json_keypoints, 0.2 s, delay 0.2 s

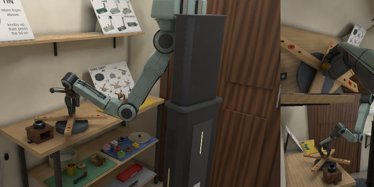R 548 297 919, 0 1 -100, 86 -51 0, 23, tips 18 32 148, 30 74 149, 7 75 149, -13 51 67. Base. Camera -822 856 1504, 75 -59 -30, -61 -79 2
{"arm": {"points": [547.0, 296.3, 1038.8, 528.9, 307.9, 918.8, 566.1, 286.1, 918.8], "thumb": [18.3, 32.0, 148.2], "index": [30.4, 73.9, 148.7], "middle": [7.4, 74.7, 148.6], "ring": [-13.4, 51.0, 67.3]}, "base": [0.0, 0.0, 0.000]}

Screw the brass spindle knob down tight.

{"arm": {"points": [549.2, 297.7, 1039.6, 538.8, 306.9, 919.6, 560.6, 288.8, 919.6], "thumb": [22.8, 53.7, 142.2], "index": [29.4, 67.5, 146.7], "middle": [7.3, 68.3, 146.3], "ring": [-13.4, 51.1, 67.2]}, "base": [-0.1, 0.0, 0.000]}
